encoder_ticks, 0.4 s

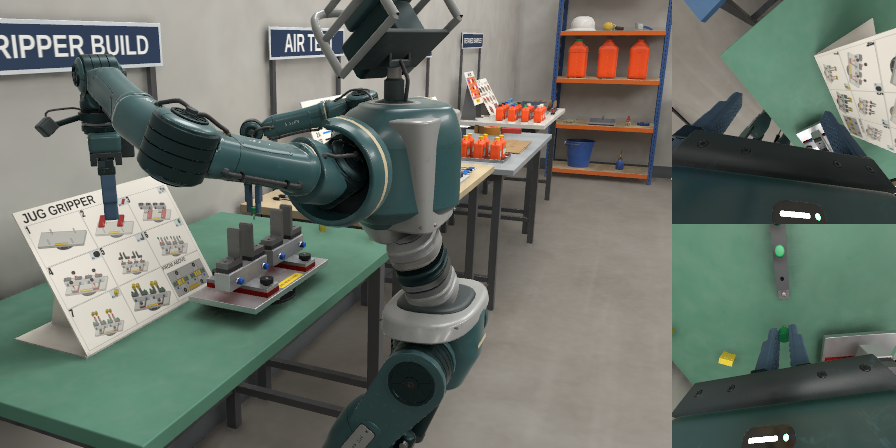R joints 101 46 -112 79 -78 77 111, 538 -304 134, -1 2 -100, -99 -15 0, 14. L joints 143 72 -123 106 -71 104 -103, 381 383 316, 0 0 -100, 71 -71 0, 110. Torso joints 390. Base. Camera -408 1186 578, 41 -87 -27, -91 -42 0
3200,2571,770,2946,1158,2929,3316,14,3676,2873,652,3257,1244,3227,873,110,390,0,0,2048

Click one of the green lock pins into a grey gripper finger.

3242,2493,785,3034,1181,2951,3310,0,3676,2872,653,3256,1245,3227,873,110,390,0,0,2048
